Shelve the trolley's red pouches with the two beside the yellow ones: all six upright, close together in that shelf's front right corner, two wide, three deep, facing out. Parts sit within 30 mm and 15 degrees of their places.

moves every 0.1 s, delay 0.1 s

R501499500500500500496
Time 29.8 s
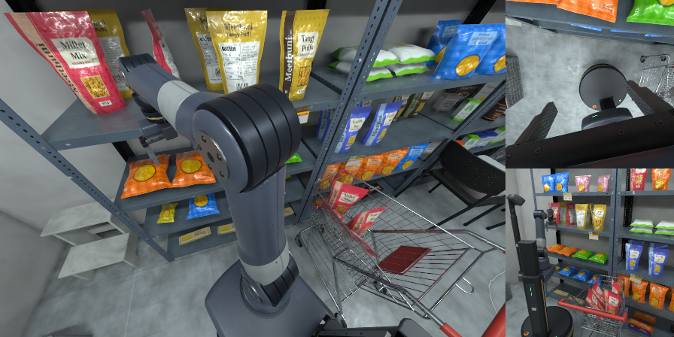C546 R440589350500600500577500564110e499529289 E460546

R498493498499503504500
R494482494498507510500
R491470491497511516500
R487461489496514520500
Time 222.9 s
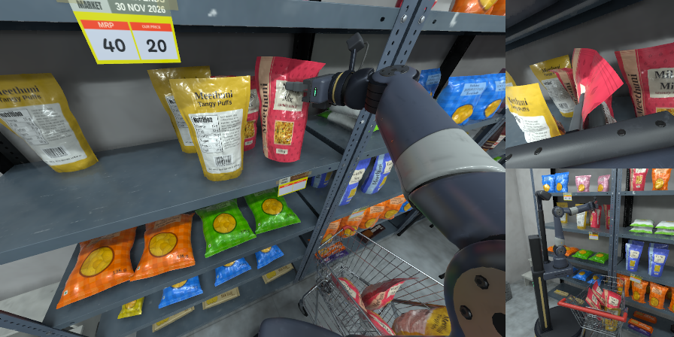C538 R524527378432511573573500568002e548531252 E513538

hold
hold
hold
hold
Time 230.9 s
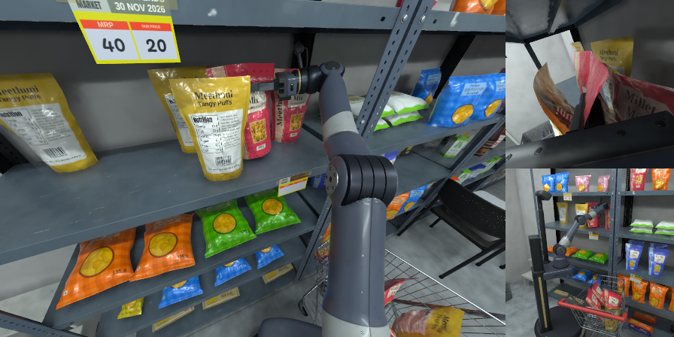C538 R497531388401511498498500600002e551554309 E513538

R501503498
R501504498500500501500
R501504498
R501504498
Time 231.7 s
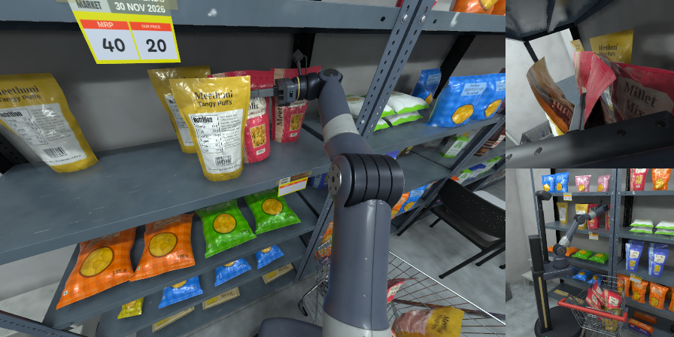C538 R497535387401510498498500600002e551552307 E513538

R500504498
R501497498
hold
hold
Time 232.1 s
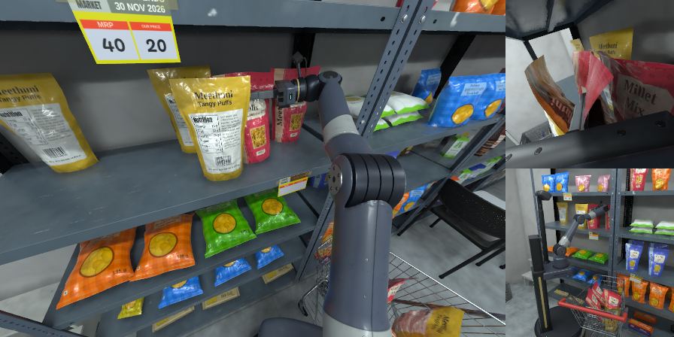C538 R497536387401510498498500600002e551552307 E513538

R500499499
hold
hold
hold
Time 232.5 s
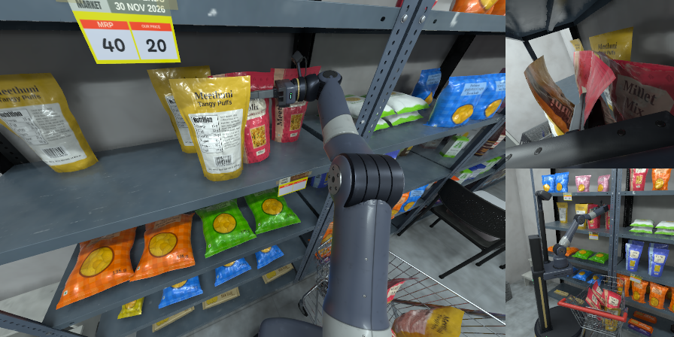C538 R497536388401510498498500600002e551552307 E513538

hold
R501500498
R501502498
R501503498500500500500
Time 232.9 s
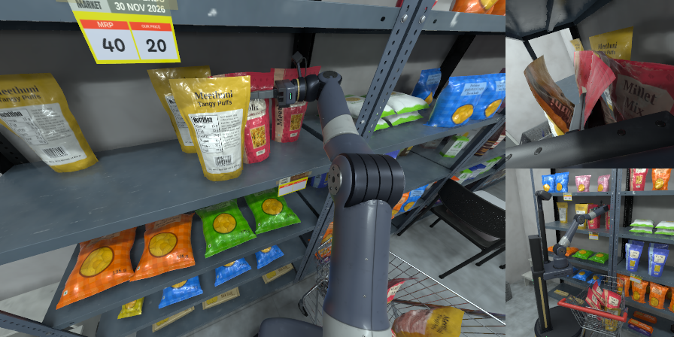C538 R497536388401510498498500600002e551552307 E513538

R500504498
R500504498
R501497498
hold
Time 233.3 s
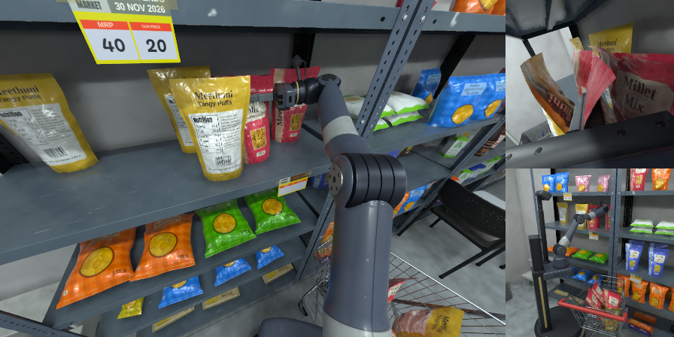C538 R497538388401510498498500600002e551551306 E513538

hold
hold
hold
hold
hold
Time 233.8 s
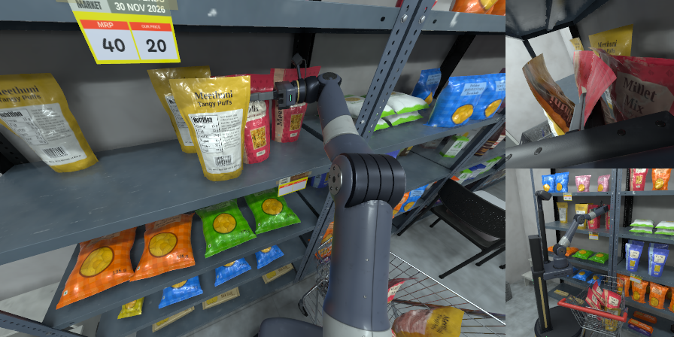C538 R497537388401510498498500600002e551551306 E513538

hold
hold
hold
hold
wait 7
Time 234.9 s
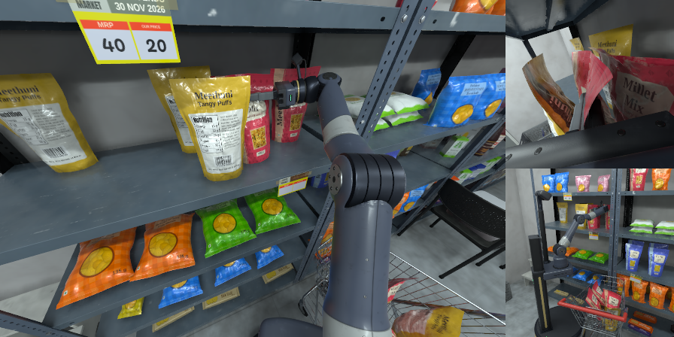C538 R497537388401510498498500600002e551551306 E513538

hold
hold
hold
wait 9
R500497498
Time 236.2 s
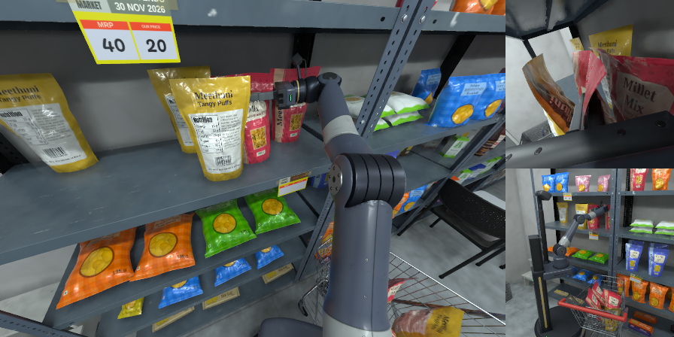C538 R497537388401510498498500600002e551551306 E513538

R500496498
R500494498
R501493499
R501491498
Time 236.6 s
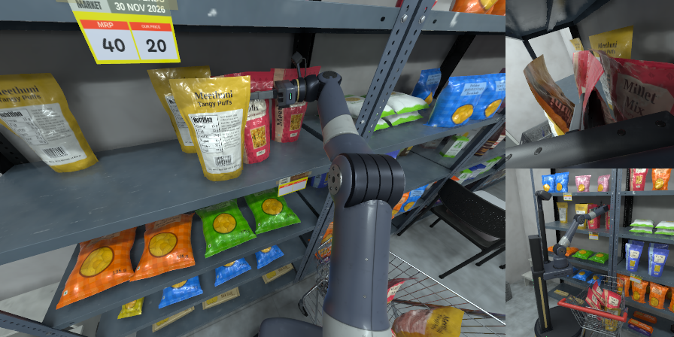C538 R497536388401511498498500600002e551552307 E513538

R499491498
R497491497
R496494497
R495497497
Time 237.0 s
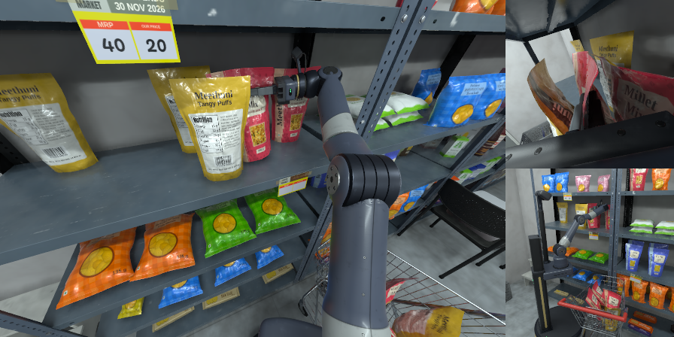C538 R496533388401511498498500600002e550553308 E513538

R495498497
R496498497
R498498497
R499498497
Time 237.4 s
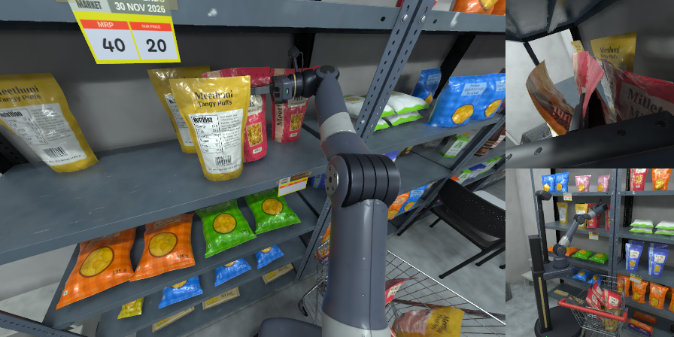C538 R493533387401511498498500600002e550552307 E513538

hold
R500498498
hold
hold
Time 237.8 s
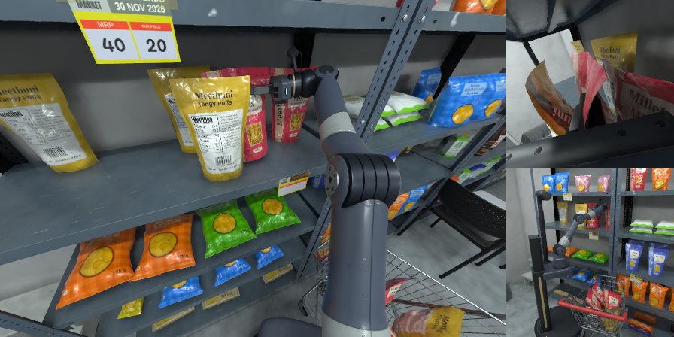C538 R493533387401511498498500600002e549552307 E513538

hold
hold
R501499498
R501501498
